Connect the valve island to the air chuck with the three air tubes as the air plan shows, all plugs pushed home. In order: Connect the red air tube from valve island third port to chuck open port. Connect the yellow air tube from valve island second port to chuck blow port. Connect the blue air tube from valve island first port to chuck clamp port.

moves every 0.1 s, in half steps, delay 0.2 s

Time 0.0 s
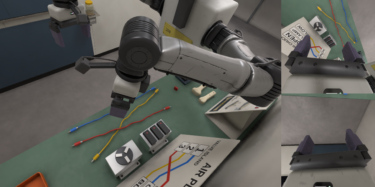C553 R451590370501599487437491423094e458560455 L497590310483598500513502599094e584566314

hold
L496502502
L482510511498496504500e492494504
L459522527496492510500e484486509
L441534542493488516500e475478515
L430544552495486518500e469474521
L432548554497484520500e469472523
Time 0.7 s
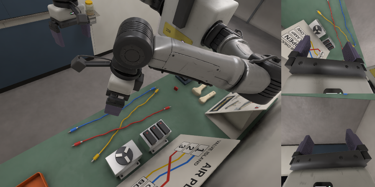C553 R451590370501599487437491423094e458560456 L490594315477597497508505600094e581564316

L442546548497486518500e471474523
L459536537499490516500e481480517
L475522523502494510500e488486512
hold
L498502502
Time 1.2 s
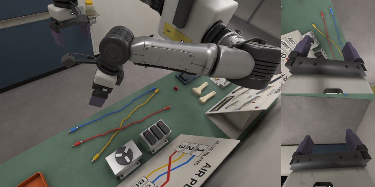C553 R451590370501599487437491423094e458560455 L477605325464593492496507600094e575558321

hold
hold
B501500501
B510500511
B525500527
B540500543
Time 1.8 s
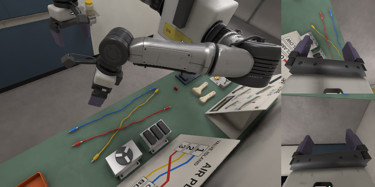C553 R451591368502599487437491423094e457560454 L477605324464593492495507600094e575558320

B547499551
B545497549
L502502504500500500500 B534496537
B517498519
hold
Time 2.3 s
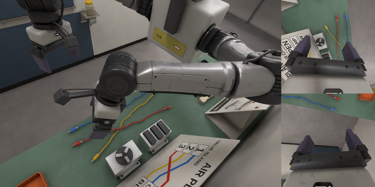C553 R448590335503599488450491414094e442560422 L481604296466593486480507598094e579558308

hold
hold
hold
hold
hold
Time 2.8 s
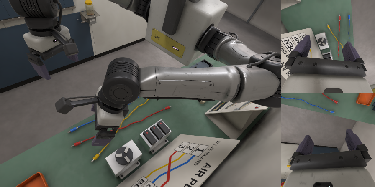C553 R449590334504599488451491413094e442560420 L482605295466593486479507598094e580558308

hold
hold
hold
R520514511502496498500 L494506502500498502500
R543530525504490494496 L488516506500498504495
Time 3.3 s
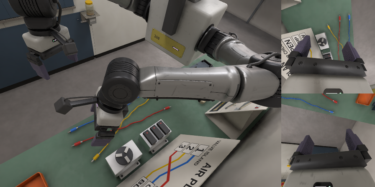C553 R449590334504599488451491413094e442560420 L482605295466593486479507598094e580558308

R565546538506484490500 L480528509498496506500
R575552544506480488493 L474534511498494508492
R583556547506478488500 L470538513498492510500
R585558547506478486491 L468542513498492510488
R587558547506480486500e486524508 L467548515496492510500
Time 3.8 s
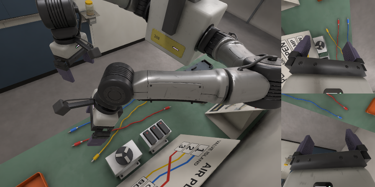C553 R467603345513599494465499406084e437564425 L476613298461590483473507596083e576560307

R585556545506480486500e490524502 L468548513496492512496
R587556543506478486500e494530492 L470548513498492512500
R589558539507476484495e496536486 L472550511498492512497
R589558537505478482500 L472550511498494510500
R589558533505478482497 L472550511498494510497
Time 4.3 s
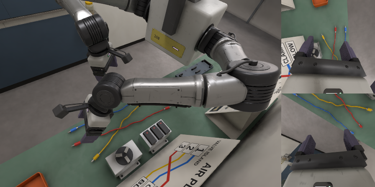C553 R490618356526597503484508402079e434572424 L468626301453585477466507594075e569565308

R589558529505478482500 L472550511498492510500
R591558525505476482496 L474550509498492512496e472520505
R593558521503476482500 L476550509500494512500e472522505
R591560517501476480497 L476552509500494510497
R594560511501476480500 L476552509498494510500
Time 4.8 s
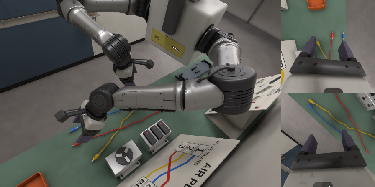C553 R511631362537592512504511401072e437584416 L461637303448581473460505592068e562571309

R592558507501478478497 L478552509498494510497
R594558501501478478500 L480554507498494510500
R592558495501478478496e548568452 L480554507500494510500
R592558491499476478500e556568452 L480550507500496510500
R590556489497478476497e557572458 L482544505500496508496
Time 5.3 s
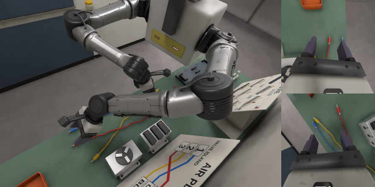C553 R535647364550583522527510404062e447602403 L455651305443576469455502589062e555581309

R586554487497480476500 L486536504498496508500
R576548486499482480500 L490528504
R554532488498488486500 L494518504500498504500
R532518493498494490500 L496510502
R514510496 L496504500
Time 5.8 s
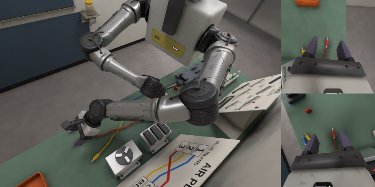C553 R556660361561573531544501410059e461618394 L452660306439572467452500588058e552590310

R506506498498498498500 L498502500
R504502498
hold
hold
hold
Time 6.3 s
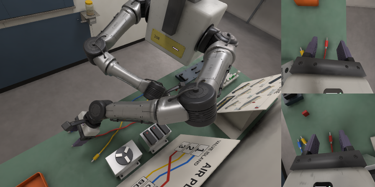C553 R558661361562572531546500411059e463621394 L452661306439572467452500588058e552591310

R498518498504500494469 L498518500498498506470e498516500
R498538496506500490500 L498536500494498512500e500538498
R498554498506500486500e504530508 L500554502491498516500e504562496
R498556498506502486500e507552518 L498556502491498516500
R496544496504502490500 L498546500494498512500
R498534500 L500534500496500508500
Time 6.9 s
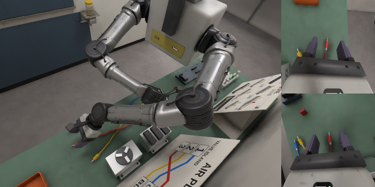C553 R557670360568565534545500411045e464628396 L451670306433564462451500587058e553601310

R500522500 L500522500
R500518498500500500500 L500518498
R500514498 L500512500
R500510500 L500510500
L500506500
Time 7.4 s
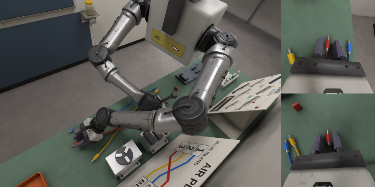C553 R557676359569563535545500411028e465634398 L451676306431561461451500587028e553608310

hold
R502502500500500500472 L500504500500500500472
hold
hold
hold
hold
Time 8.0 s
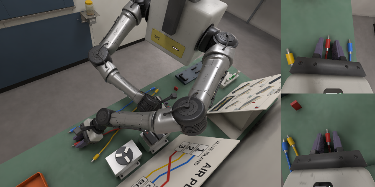C553 R557677359569563535545500411015e466635398 L451677307431561461451500587022e553608310

hold
hold
R500502502
R500494502500500502500 L500492500502500498500
R500478502498500506500 L500468500502500494500
R500460500494502512500 L500444500504500492500e492438498
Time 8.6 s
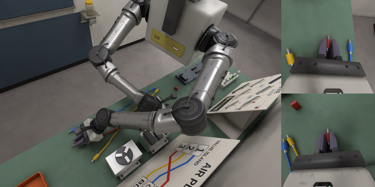C553 R557677359569563535545500411013e466634398 L451677306431561461451500587013e553608310

R496448496494504514500 L500430498506500490500
R494448498494510514500 L500424498506498488500
R492458500496518512500 L502424500506496486500
R490470502496524510500 L502432502506488488500e492434510
R488480502498528508500 L502448498506476490500e481452515
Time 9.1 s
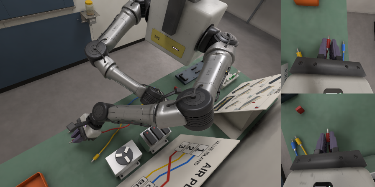C553 R556666359564572528540500408013e461622395 L452661306437568463450500587013e552591310

R486486502498530506500 L502466496506466492500e477472517
R484490499500530504500 L504478496506462492500e477484517
R482490495500530502500 L508484498504460494500e477488517
R480492493500530502500 L508488498502460496500e475490519
R476494489500530502500 L510492500502460498500
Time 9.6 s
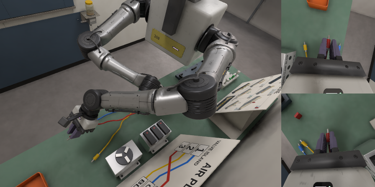C553 R553661359564576510516500401013e454615398 L453650306453575454430500571013e548583314

R474496487500530500500 L512492500502460498500
R474498485500530498500 L514494500500460498500
R475502483500530498500e477484517 L514498498500460500500
R471504481498530498500 L516502499498460502500
R469504477498530496500 L518502499496462500500
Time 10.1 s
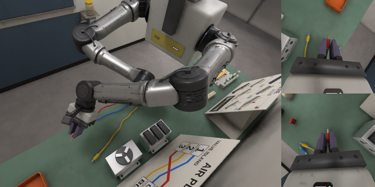C553 R547660356565576493488500401013e448611403 L456648306473576441409500542013e542582318

R465504477498530494500 L520502501496462500500
R465506475498530494500 L522504501494462500500
R463508473496530494500 L524506501494460500500
R461510469496530494500 L524508501492460500500
R457510467496528494500 L526510503492462500500
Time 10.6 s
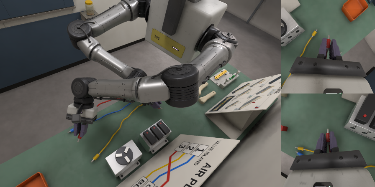C553 R537662349563572472460500409013e443611408 L461649306497574432400500505013e537584322

R455510465496528492500e485516524 L528510503492462500500
R455510465494530492500e487520524 L528510503490462498500
R453510462494530492500 L528510503490460498500
R449512460494530494500 L530514505490462496500
R449512460492528494500 L532512505490462496500
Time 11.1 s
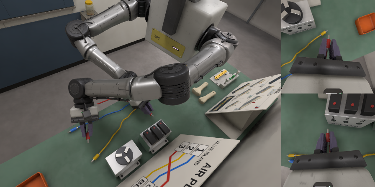C553 R527664341559567455439500421013e439616414 L468652306519569430404500474013e532588325

R453512458492526494500 L534512505490462496500
R459514459494524494500 L534512507492464496500
R471514463496518496500e506522502 L532512503494472496500
R487510472496510498500 L528510495496482496500
R499506482 L522506491498492498500e506500492
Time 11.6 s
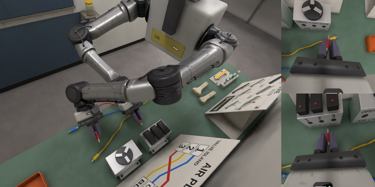C553 R516668331550561439423501437013e439625419 L476655308544562435417500444013e530594327

R502502490 L514504492e504494494
R502502496 L506502498500498500500
L502500500
hold
hold
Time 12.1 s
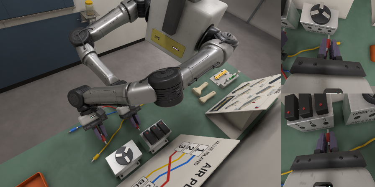C553 R515669327549560437421500439013e440626417 L480656307549561437421500438013e531594326

hold
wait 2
R508498492502498502500
R517498485
R519498481502498502500
R515500484
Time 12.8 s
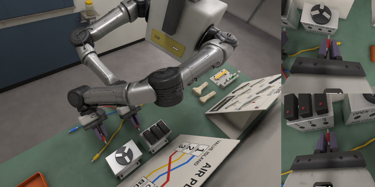C553 R516669326549561438422500438013e442625415 L480656307549561437421500438013e531594326

R510500488
R508500490
R504498492
hold
hold
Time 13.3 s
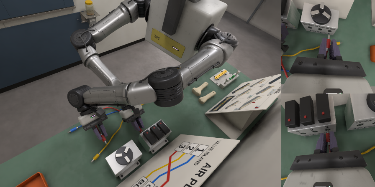C553 R519669323549562439422500438013e444625412 L480656307549561437421500438013e531594326

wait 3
R508498490
R515498482
R517496481
R517496481
R519496479
